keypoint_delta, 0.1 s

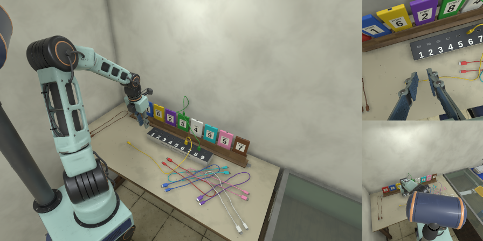R -173 701 850, 11 98 17, 85 0 -52, 26. Base. Camera 865, 2 62 78, 100 -3 0

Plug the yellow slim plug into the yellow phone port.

R461488530483504476483504476
